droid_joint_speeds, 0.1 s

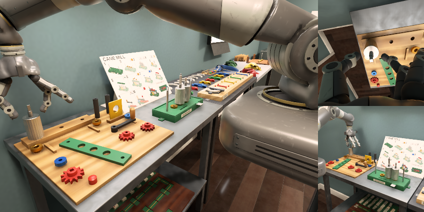R joints -31 65 -13 40 -14 91 94, 736 342 139, 0 0 -100, -14 -99 0, 60, tips 0 -43 175, 30 124 158, 0 40 178, -30 124 157. Torso joints 761. Base. Camera 26 496 384, 61 -70 -37, -75 -66 0

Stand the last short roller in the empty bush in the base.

[0.01, 0.05, 0.01, 0.04, 0.05, -0.13, 0.04, 0.60, 0.000, 0.000, 0.000, 0.000, 0.000, 0.000, 0.000, 0.000, 0.000, 0.000, 0.000, 0.000, 0.000, 0.000, 0.000, 0.00]
